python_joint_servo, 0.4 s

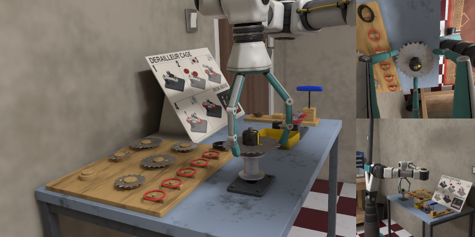R joints 91 41 -81 128 -88 98 124, 350 -81 97, 0 -1 -100, -80 60 0, 110, tips 0 -61 199, 53 30 199, -54 31 199. Torso joints 292. Camera 110 588 322, 51 -83 -23, -86 -51 -7
arm.servo_j([1.590, 0.712, -1.405, 2.240, -1.542, 1.706, 2.167])
arm.gripper.move(0.110)
arm.move_thumb(0.000, -0.061, 0.199)
arm.move_index(0.053, 0.030, 0.199)
arm.move_middle(-0.054, 0.031, 0.199)
torso.move(0.292)

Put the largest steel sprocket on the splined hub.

arm.servo_j([1.574, 0.712, -1.416, 2.241, -1.566, 1.696, 2.166])
arm.gripper.move(0.096)
arm.move_middle(-0.052, 0.030, 0.199)
